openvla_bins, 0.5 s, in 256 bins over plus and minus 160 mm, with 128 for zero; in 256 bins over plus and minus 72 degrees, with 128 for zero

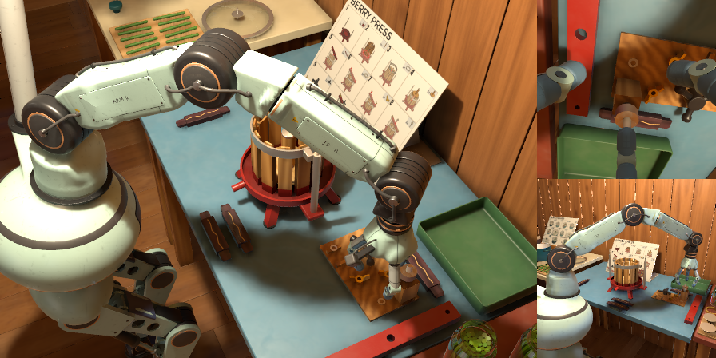R 213 174 1171, 1 67 74, -11 -73 67, 71, tips 0 -43 147, 38 21 147, -38 22 146. Base. Camera 1136, -1 -68 -73

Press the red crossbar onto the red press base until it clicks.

145 175 126 127 107 106 126 128 128 128 128 128 128 128 128 128 128 128 128
